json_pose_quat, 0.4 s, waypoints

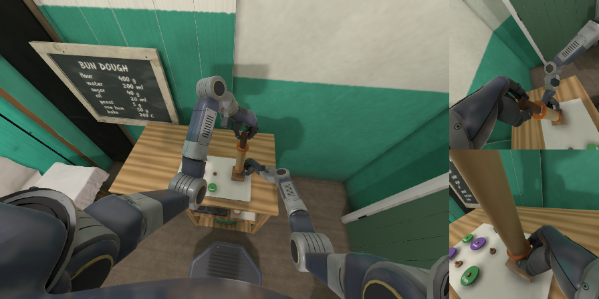R 528 -12 74, -13 73 -67, 98 18 0, 10, tips 15 30 124, 15 66 125, 6 45 63, -10 42 56, -22 42 51. L 524 -8 360, 0 0 -100, -28 96 0, 21, tips 15 -28 124, 21 -64 126, 4 -65 125, -12 -58 122, -27 -61 109. Base. Head 8 54. Camera 107 10 840, 58 8 -81, 14 -99 0
{"right": {"position": [0.528, -0.012, 0.074], "rotation": [0.312, -0.583, -0.703, -0.261], "gripper": 0.010, "thumb": [0.015, 0.030, 0.124], "index": [0.015, 0.066, 0.125], "middle": [0.006, 0.045, 0.063], "ring": [-0.010, 0.042, 0.056], "little": [-0.022, 0.042, 0.051]}, "left": {"position": [0.524, -0.008, 0.360], "rotation": [0.000, -0.142, 0.990, -0.001], "gripper": 0.021, "thumb": [0.015, -0.028, 0.124], "index": [0.021, -0.064, 0.126], "middle": [0.004, -0.065, 0.125], "ring": [-0.012, -0.058, 0.122], "little": [-0.027, -0.061, 0.109]}, "base": [0.000, 0.000, 0.000], "head": [0.141, 0.942]}

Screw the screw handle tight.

{"right": {"position": [0.529, -0.012, 0.074], "rotation": [0.307, -0.585, -0.705, -0.258], "gripper": 0.000, "thumb": [0.019, 0.066, 0.107], "index": [0.022, 0.028, 0.108], "ring": [-0.011, 0.043, 0.056]}, "left": {"position": [0.524, -0.005, 0.360], "rotation": [-0.001, 0.238, 0.971, 0.001], "gripper": 0.006, "thumb": [0.015, -0.038, 0.121], "index": [0.020, -0.057, 0.123], "middle": [0.004, -0.061, 0.124]}, "base": [0.000, 0.000, 0.001], "head": [0.132, 0.948]}
